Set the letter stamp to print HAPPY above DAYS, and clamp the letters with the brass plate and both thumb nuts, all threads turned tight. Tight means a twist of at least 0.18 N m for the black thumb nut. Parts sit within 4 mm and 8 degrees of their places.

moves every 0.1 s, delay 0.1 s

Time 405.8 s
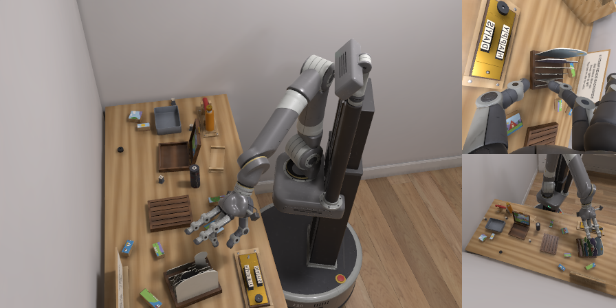C545 R498826476464578449421446473036t500470676i530624657m500528678r470625657e579738583

R465500550489519503500
R464500550492519501500
R463500549494519499500
R463500548495519498500
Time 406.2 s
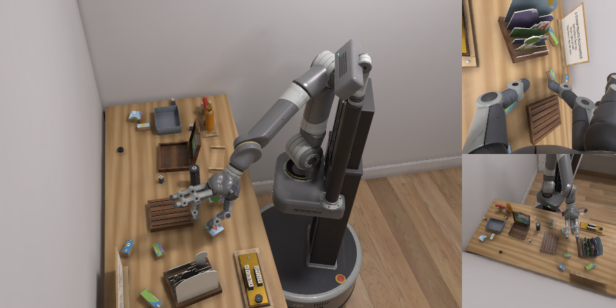C545 R482825499447569450419441506036t500470676i530624657m500528678r470625657e589738589

R463500548496519497500
R462500548496519496500
R461500547496519497500
R461500547496519498500
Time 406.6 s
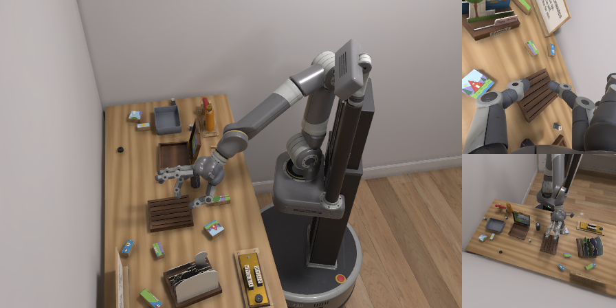C545 R465825520438568462422447533036t500470676i530624657m500528678r470625657e589738588

R461500547495519497500
R460500547495518497500
R460500547496517496500
R461500548497517494500
